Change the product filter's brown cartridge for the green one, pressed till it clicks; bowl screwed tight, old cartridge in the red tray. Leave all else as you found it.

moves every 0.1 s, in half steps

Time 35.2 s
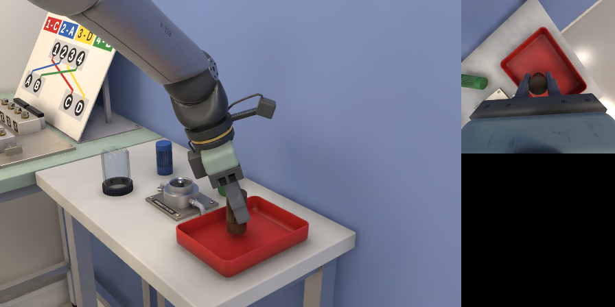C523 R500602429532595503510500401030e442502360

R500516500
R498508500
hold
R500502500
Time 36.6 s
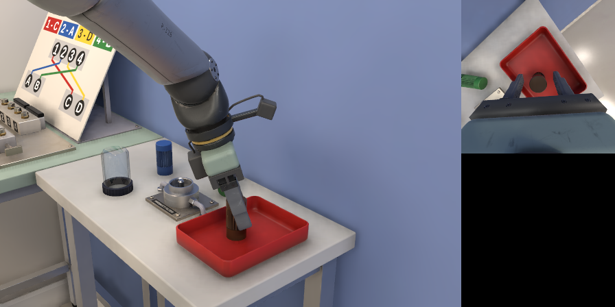C523 R500602429531595503511500401061e441501359

R498446500502502500500
R496452506510512502500
R497462514516520503500
R497476522520524505500
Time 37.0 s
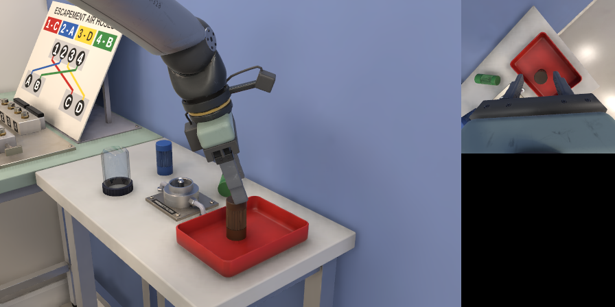C523 R499591431531595507502507400061e437498357

R495484526522528505500
R495490526522528507500
R497492526522528507500
R499496524522528509500
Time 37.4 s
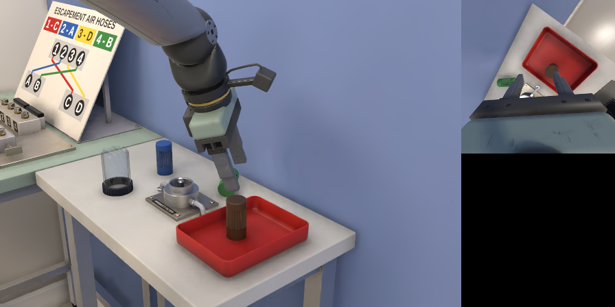C523 R498588436528594517480523405061e436497357

R495496524522526509500
R497496522522526509500
R497496522520528511500
R497498522521528513500
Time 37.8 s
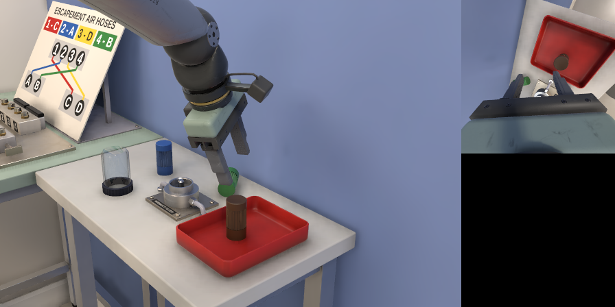C523 R497588442526593527458536416061e436497357

R497500524523526513500
R497500522521526513500
R497498520521526513500
R497498522521526515500
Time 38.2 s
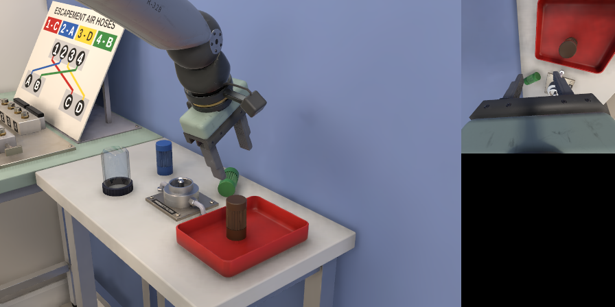C523 R496587447523590537439543434061e437498356

R497500520521526517500
R497500522519524517500
R497500520519524517500
R497500522519524517500
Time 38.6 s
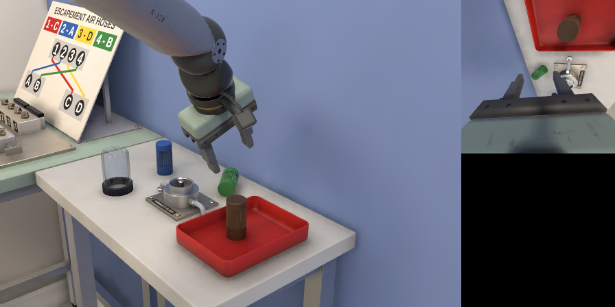C523 R496587451519587546422542454061e439499356

R497500522519524517500
R497502522519524519500
R497504520519524521500
R497504522519524521500
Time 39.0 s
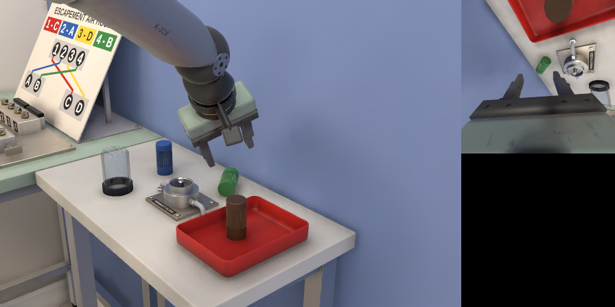C523 R495588456517583554411536473061e441501355

R497504522519522521500
R497506522517522523500
R497510522517522523500
R495514522517520523500
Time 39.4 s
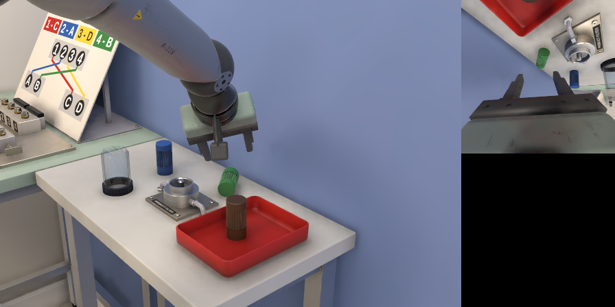C523 R494589461513577562402521494061e445504355

R497518518517520523500
R499524512515518523500
R498524508513516519500
R500514504507510512500
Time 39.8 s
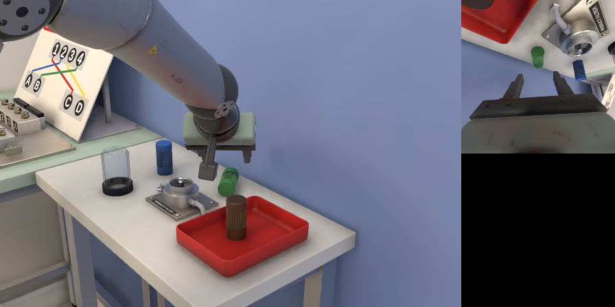C523 R494594464509571570401502512061e451509353

hold
hold
hold
R500514506500500500488
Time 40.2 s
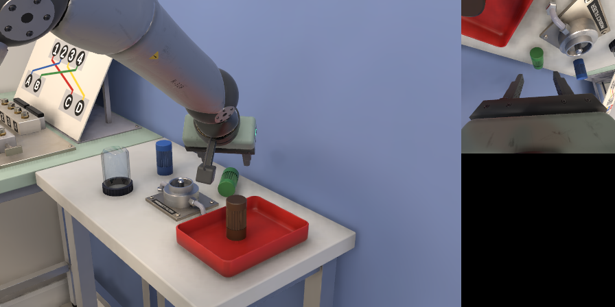C523 R494595465509571570401500513061e452510353

R501528512
R501540518
R501546518
R503546516
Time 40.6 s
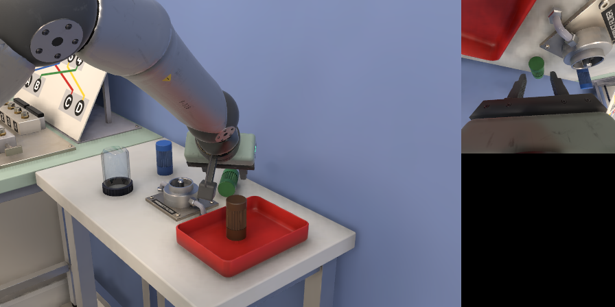C523 R494604468509571570401500513049e455514357

R503540512500500498500
R502530510
R500522506
R500512502
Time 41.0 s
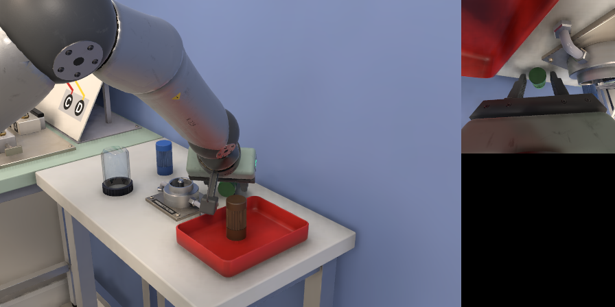C523 R494610470510571570401501513049e458519360

hold
hold
hold
R500500500500500500460
R500500500500500500460
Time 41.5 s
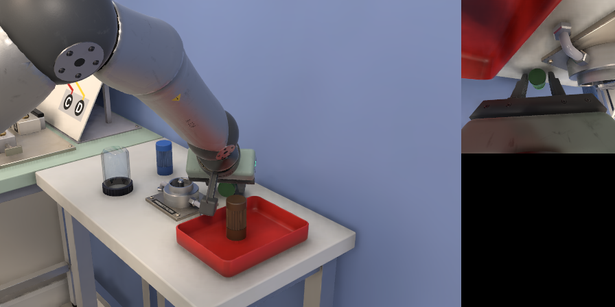C523 R494610470510571570401501513031e459519360

R500500500500500500460
R500500500500500500490
R500490500500500500490
R500474500500500500490
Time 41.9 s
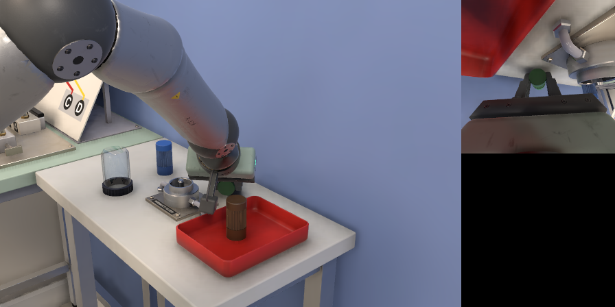C523 R494609470510571570401501513030e458518360

R500462500500496496500
R500460498497492488500
R500464498493488480500
R500470498491484472500
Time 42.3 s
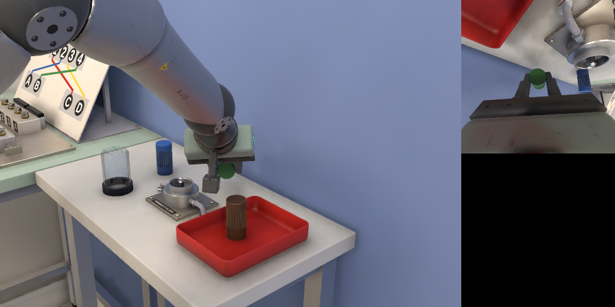C523 R494600470513572569401512505030e454513360

R500474498491482470500
R500478498489482470500
R500480496487482471500
R498480498487482471500
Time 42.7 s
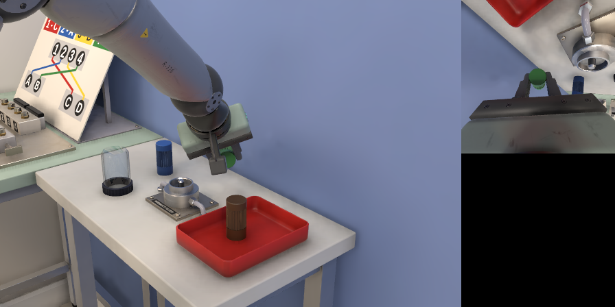C523 R494596469520574564407535489030e447507362

R498482496487482471500
R496484496487482471500
R496484496487482473500
R496482496485482473500
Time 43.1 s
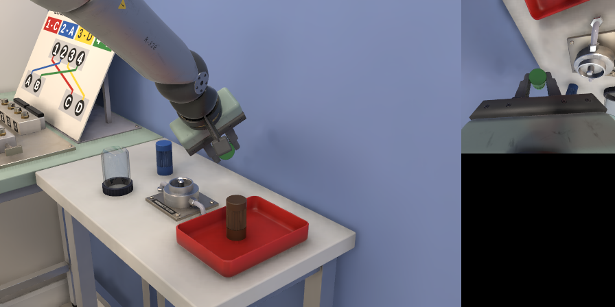C523 R493592469527575560419552472030e439501366

R496484496483482473500
R494486496483480473500
R492488494483480473500
R492488494483482475500
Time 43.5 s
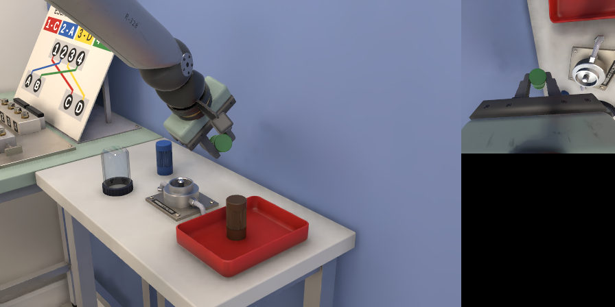C523 R492589468535576555437562454030e431497370

R492488494483482475500
R492490494481480475500
R488490495481480475500
R488492493481482477500
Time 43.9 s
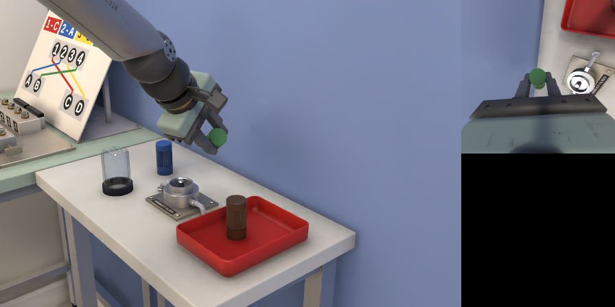C523 R489586466541576550458565437030e424494373

R488494493479482477500
R488496493479482477500
R488496493479482477500
R488496493477480477500
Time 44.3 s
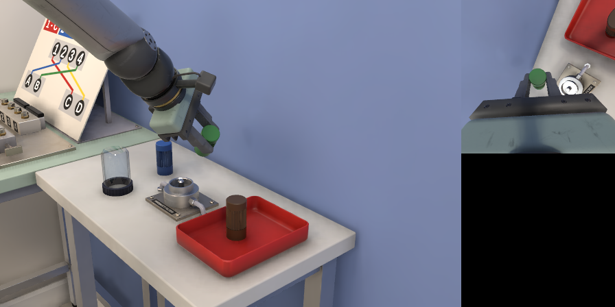C523 R487585464548576544480559422030e416491376

R488500493477480479500
R486500493477482479500
R484500493477482479500
R484500493475482481500
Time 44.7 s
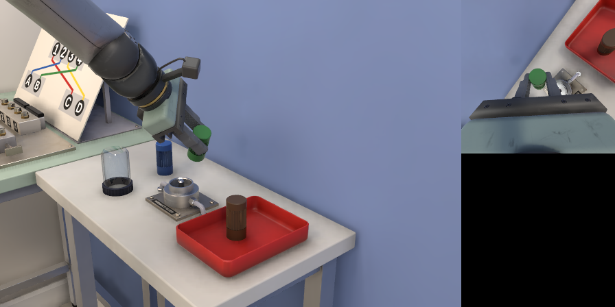C523 R484585463554575539498547412030e411490378

R486500491475482481500
R484500491475480481500
R482500491475482481500
R482502491473482481500
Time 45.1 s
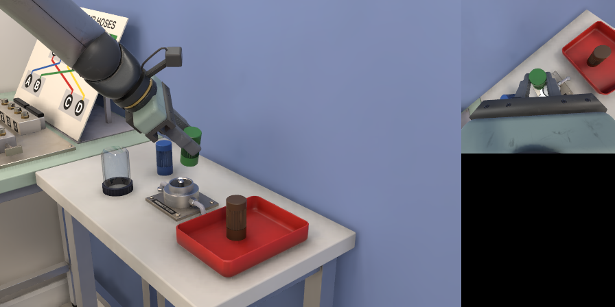C523 R480585461560573532520525405030e407489379

R480504491473482483500
R480506489473482483500
R484512491475484485500
R490520494482488491500
